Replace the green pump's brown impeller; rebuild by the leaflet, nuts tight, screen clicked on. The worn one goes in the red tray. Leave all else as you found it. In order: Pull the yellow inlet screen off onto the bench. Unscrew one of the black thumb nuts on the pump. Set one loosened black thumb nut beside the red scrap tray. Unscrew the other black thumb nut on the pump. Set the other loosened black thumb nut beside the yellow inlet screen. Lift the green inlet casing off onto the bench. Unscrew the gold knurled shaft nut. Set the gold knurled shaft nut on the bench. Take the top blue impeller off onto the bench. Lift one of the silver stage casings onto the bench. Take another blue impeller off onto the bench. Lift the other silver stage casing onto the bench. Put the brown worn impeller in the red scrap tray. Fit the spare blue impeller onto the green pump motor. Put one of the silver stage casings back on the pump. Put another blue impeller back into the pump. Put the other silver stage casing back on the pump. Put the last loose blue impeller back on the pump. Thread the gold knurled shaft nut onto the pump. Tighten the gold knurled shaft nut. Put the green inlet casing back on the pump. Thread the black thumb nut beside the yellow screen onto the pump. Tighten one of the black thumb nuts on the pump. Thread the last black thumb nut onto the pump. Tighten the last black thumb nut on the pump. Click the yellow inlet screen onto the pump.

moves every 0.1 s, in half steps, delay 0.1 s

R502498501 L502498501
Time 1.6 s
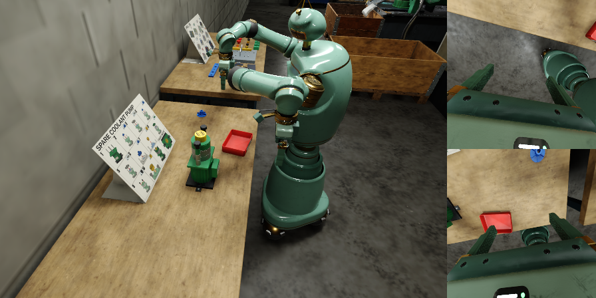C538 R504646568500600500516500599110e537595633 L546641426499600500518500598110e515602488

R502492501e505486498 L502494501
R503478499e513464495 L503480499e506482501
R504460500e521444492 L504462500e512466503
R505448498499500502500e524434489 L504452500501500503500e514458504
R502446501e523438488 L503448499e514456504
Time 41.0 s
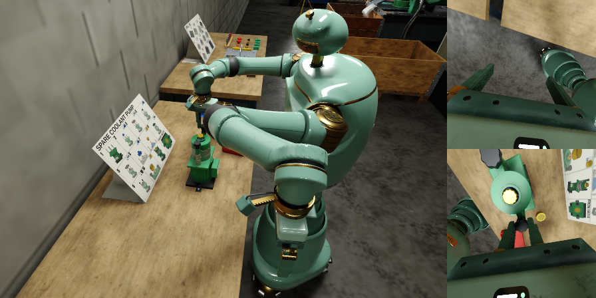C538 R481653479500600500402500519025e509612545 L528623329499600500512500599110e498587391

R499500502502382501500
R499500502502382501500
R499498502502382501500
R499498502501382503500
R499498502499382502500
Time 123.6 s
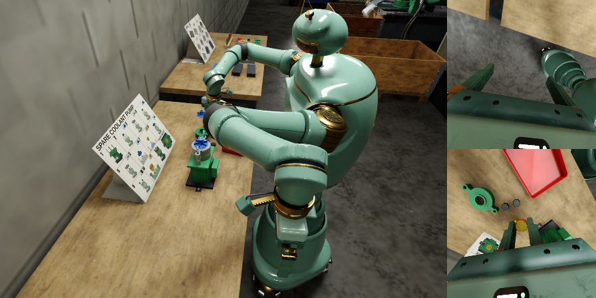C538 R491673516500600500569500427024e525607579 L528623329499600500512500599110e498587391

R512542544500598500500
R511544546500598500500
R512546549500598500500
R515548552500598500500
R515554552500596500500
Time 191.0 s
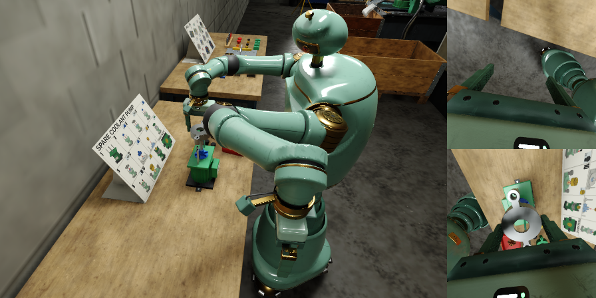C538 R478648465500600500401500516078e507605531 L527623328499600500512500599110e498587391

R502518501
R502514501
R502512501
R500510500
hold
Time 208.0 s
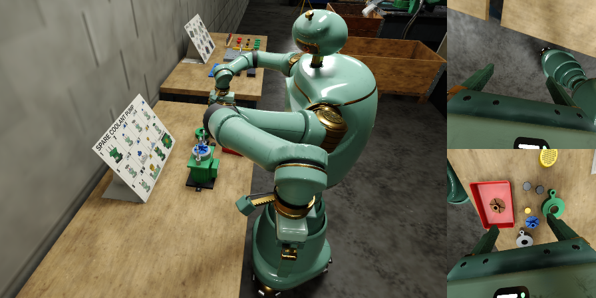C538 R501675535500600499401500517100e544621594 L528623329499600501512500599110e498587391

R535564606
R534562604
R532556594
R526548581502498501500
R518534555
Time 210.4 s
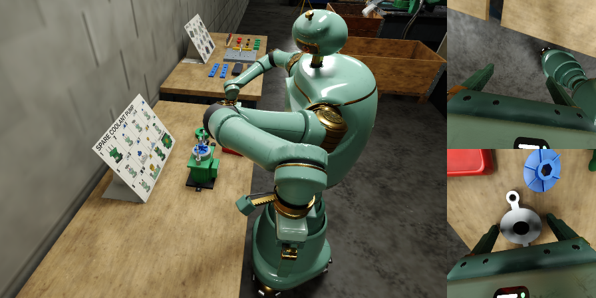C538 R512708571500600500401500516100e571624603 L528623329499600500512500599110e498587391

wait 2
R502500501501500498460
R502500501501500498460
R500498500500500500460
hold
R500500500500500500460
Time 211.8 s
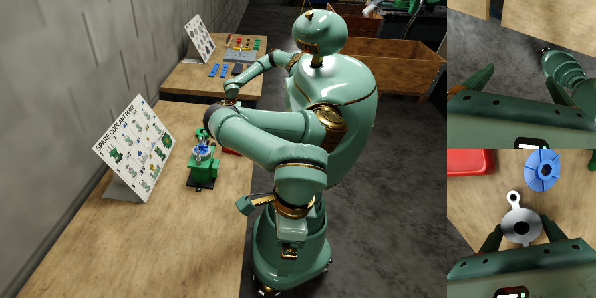C538 R512706571500600500401500516078e571623604 L527623329499600500512500599110e498587391

R496430485
R489434460
R480436435e460496492
R471434409e435502483
R468432397
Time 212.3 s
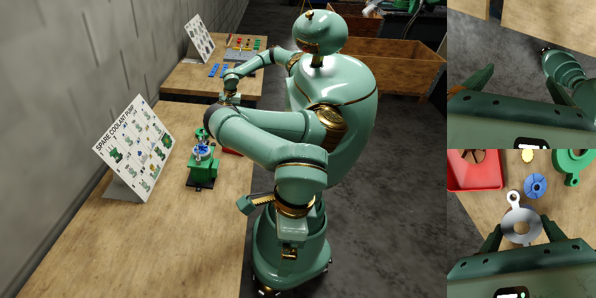C538 R510689563500600500401500516078e568619604 L528623329499600500512500599110e498587391

R467432393
R467430393
R466430392
R466432392
R467432393
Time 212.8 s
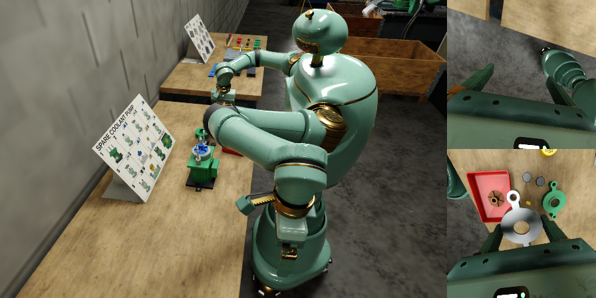C538 R500671535500600501401500516078e543620593 L528623329499600500512500599110e498587391

R467430393
R469430395497500501500
R467436393
R465446387
R463462382
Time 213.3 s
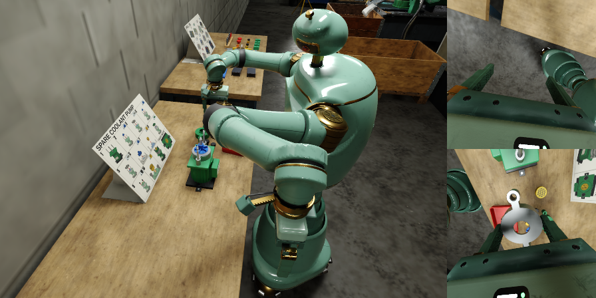C538 R491652505500600500401500516078e519612570 L527623329499600500512500599110e498587391

R462484380
R463500382
R466506392
R471508414
R482506445499500502500
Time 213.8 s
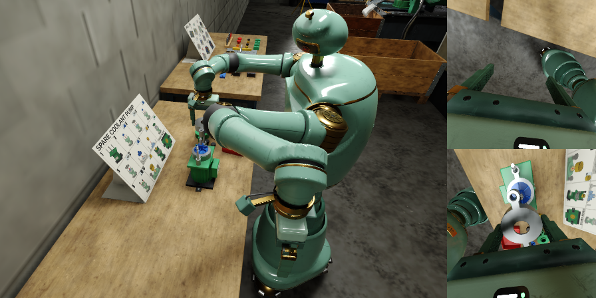C538 R481648473501600501401501516078e507607539 L527623328499600500512500599110e498587391

R490502472
R495500491
R498500499
hold
hold
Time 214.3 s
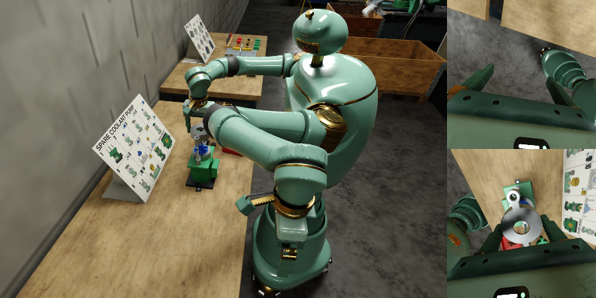C538 R478649465500600500401500516078e507607531 L527623329499600500512500599110e498587391

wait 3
R501498503
hold
hold
R502498501
hold
R502500501
R502506501
R503514499
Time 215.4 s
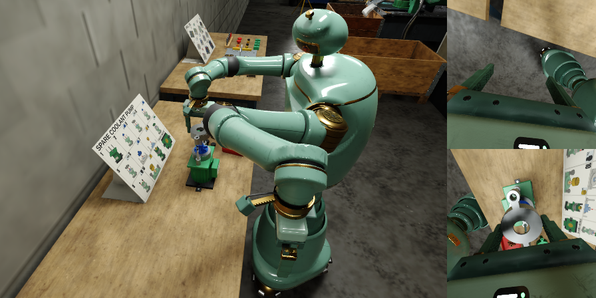C538 R478649465500600500401500516078e507607531 L527623328499600500512500599110e498587391

R503518499
R502516501
R500512500
R500510500
R502506501
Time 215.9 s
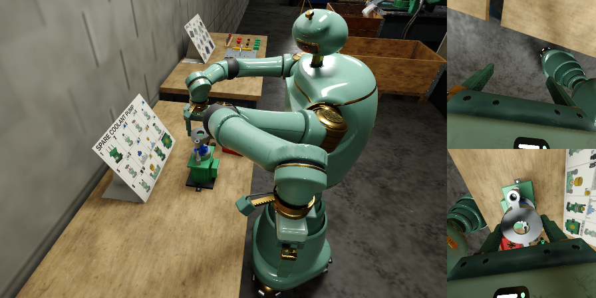C538 R479654465500600500401500516078e507610531 L527623329499600500512500599110e498587391

hold
hold
R502510501
R502524501
R502536501
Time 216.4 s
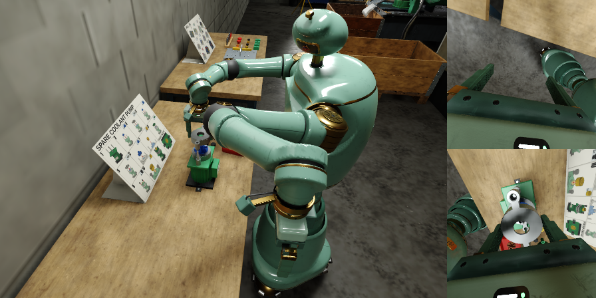C538 R479656465500600500401500516078e507611531 L527623328499600500512500599110e498587391

R502542501
R502542501
R502538501
R502526501
R502516501
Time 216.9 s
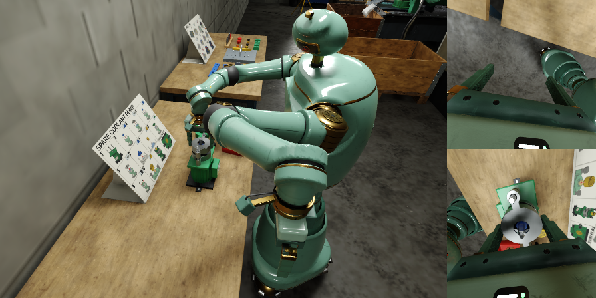C538 R479667466500600500401500516078e508618532 L527623328499600500512500599110e498587391

hold
hold
hold
R502502501
R502500501500500500522
hold
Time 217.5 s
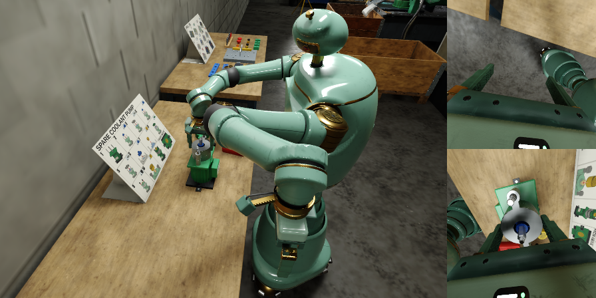C538 R479668465500600500401500516078e508619532 L528623328499600500512500599110e498587391

hold
hold
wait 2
R500486500
R502472501
R502454501
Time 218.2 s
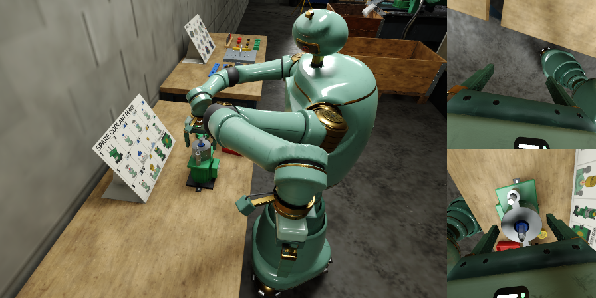C538 R479667466500600500401500516100e508619532 L527623329499600500512500599110e498587391

R502440501
R503432508
R505436519
R510456548
R515480576500500500460
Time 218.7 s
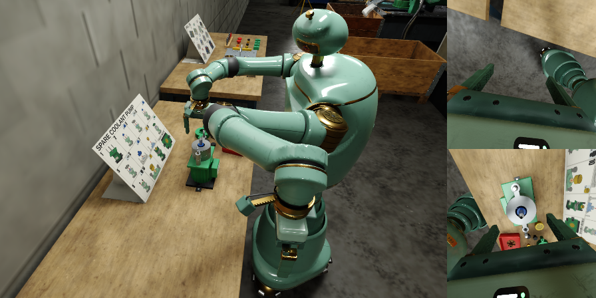C538 R479651469500600500401500516100e507609534 L528623328499600500512500599110e498587391

R519500597500500500460
R522516612501500498460
R524534612501500498482
R524552608e545542598
R521566604
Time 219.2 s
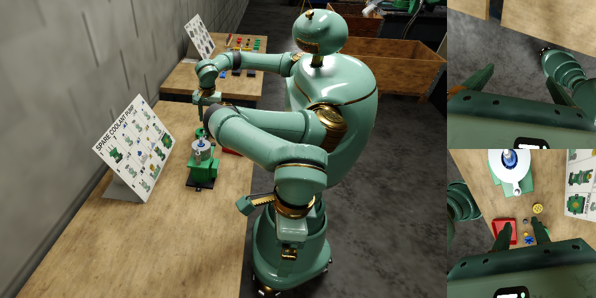C538 R485655496499600500401499516042e513610559 L528623329499600501512500599110e498587391

R520572600
R521574598
R521572598
R521570598
R521572598
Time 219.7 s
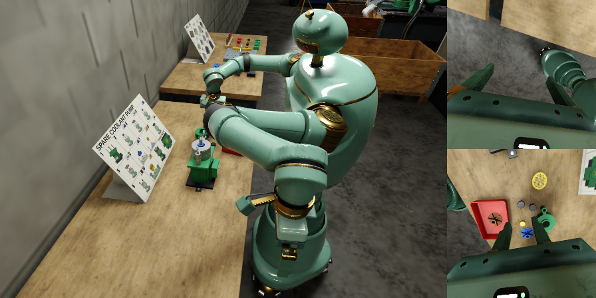C538 R490674523500600500401500516042e530622581 L528623329499600501512500599110e498587391

R519572597
R520570596
R520562587
R514552574
R509536550
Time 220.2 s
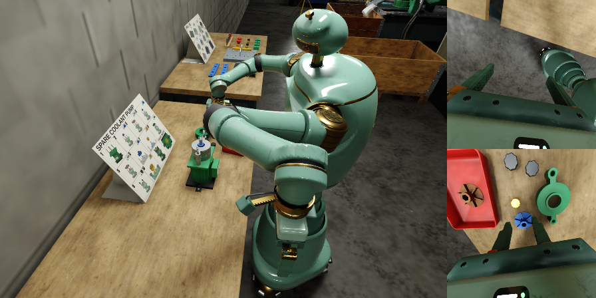C538 R495693548500600500401500516042e549627594 L528623329499600500512500599110e498587391

R507524529
hold
R501502503
hold
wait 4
R501500498
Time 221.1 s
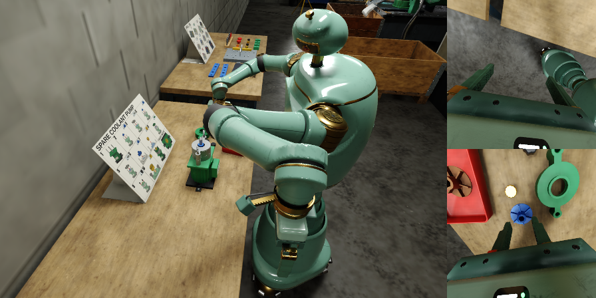C538 R496698554500600500401500516042e553628596 L528623329499600500512500599110e498587391

hold
hold
hold
R500506500500498500500
R502516501
R501528503
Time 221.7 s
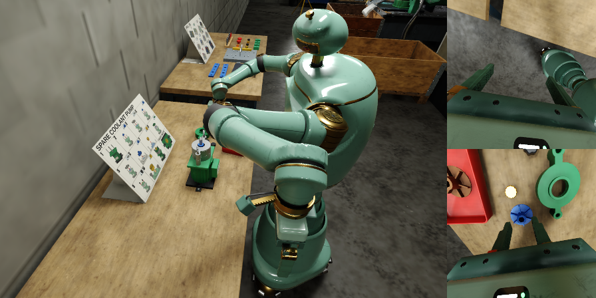C538 R496699554500600500401500515042e553628596 L528623329499600500512500599110e498587391

R501536503
R500532500
R500522500
hold
hold
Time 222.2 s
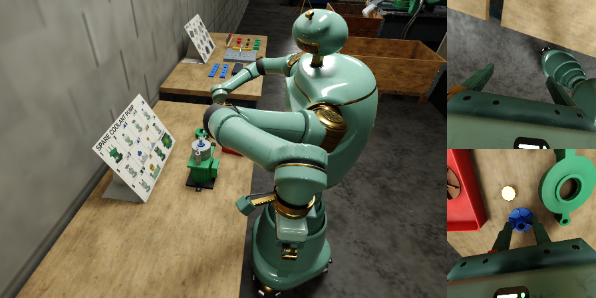C538 R496707554500600500401500515042e553632595 L527623329499600500512500599110e498587391

hold
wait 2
R500500500500500500460
R500500500500500500460
R501500498500500500470
hold
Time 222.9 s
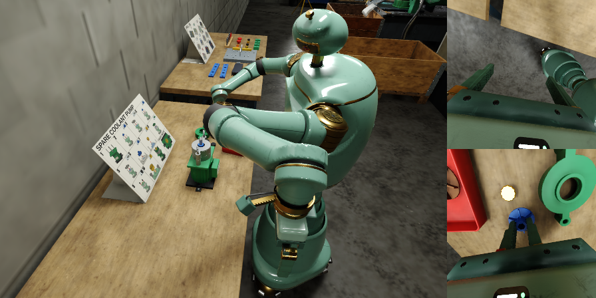C538 R496707554500600500401500515022e553632595 L528623329499600500512500599110e498587391

R502500501
hold
R502492501
R500480500
R500464500
R501446498
R497434486
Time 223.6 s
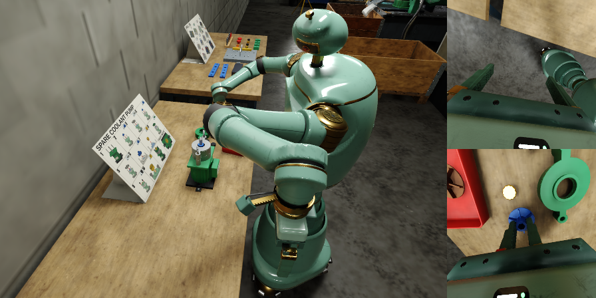C538 R496703554500600500401500515022e553630596 L528623329499600500512500599110e498587391

R493430465
R489428439
R485426418
R482424405
R481422403
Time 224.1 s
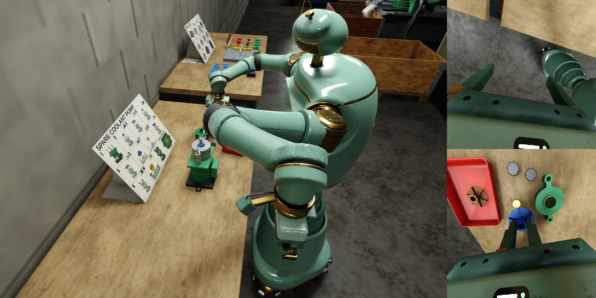C538 R494683542500600500401500515022e545625593 L528623329499600500512500599110e498587391

R481422403e423468446
R481424401
R481424401500502500500
R481422403
R481428401
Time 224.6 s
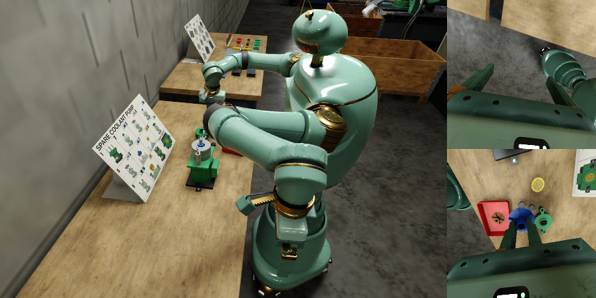C538 R488662515500600501401500516022e524616577 L527623329499600500512500599110e498587391

R480440394
R479458387
R477476380
R478490384
R480498394
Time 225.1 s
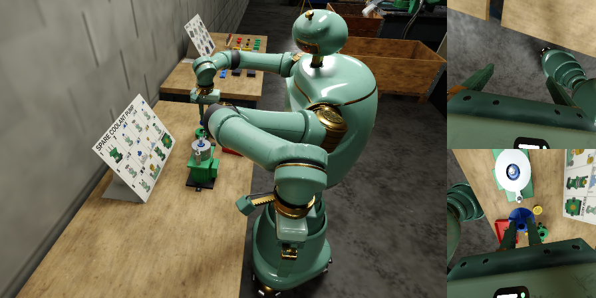C538 R482648485501600501401501516022e510607550 L527623329499600500512500599110e498587391

R483500417
R489500445
R493500471
hold
hold
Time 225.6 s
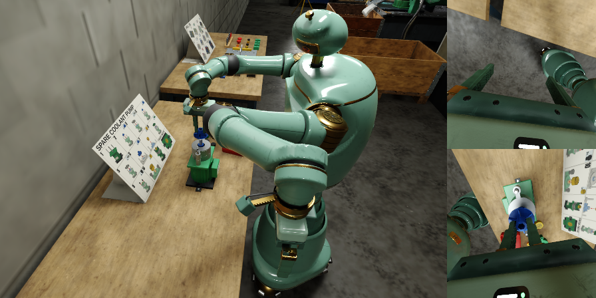C538 R479648465500600501401500516022e507605531 L527623328499600500512500599110e498587391

hold
hold
hold
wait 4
R501510503500502500500
R503520503
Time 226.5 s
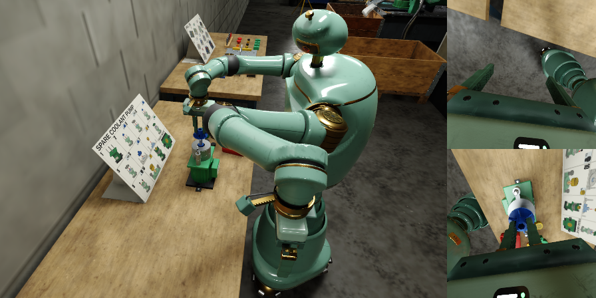C538 R478648465500600500401500516022e507606531 L528623328499600500512500599110e498587391

R501522503
R500520500
R500518500
R502512501
R502506501
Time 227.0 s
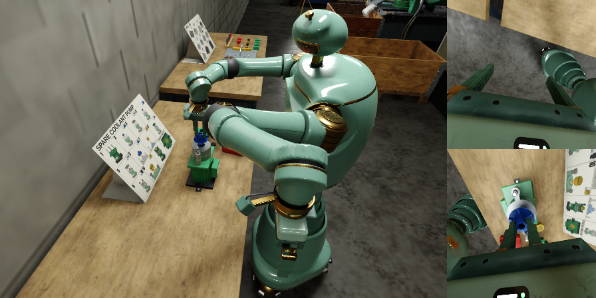C538 R478654466500600500401500517022e507609531 L528623328499600500512500599110e498587391

hold
hold
hold
R502506501
R502514501
R502520501
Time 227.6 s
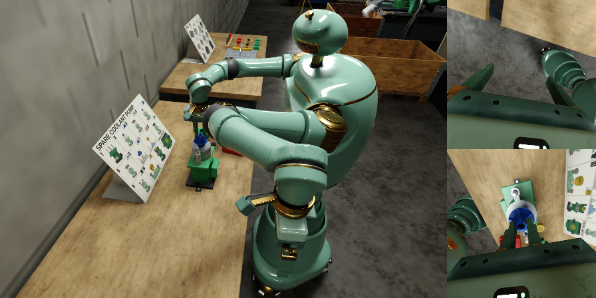C538 R478655466500600500401500517022e507610531 L527623328499600500512500599110e498587391

R502520501
R502516501
R502512501
hold
hold
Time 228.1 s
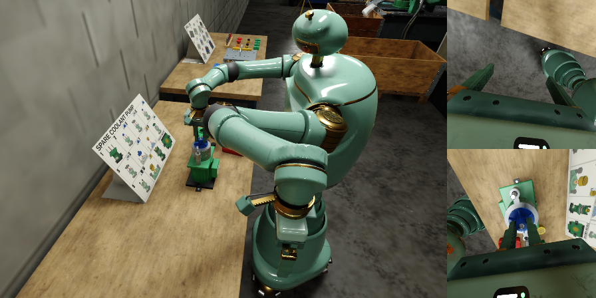C538 R478659466500600500401500517022e507613532 L528623328499600500512500599110e498587391

hold
R502502501
R502500501499500502520
hold
hold
hold
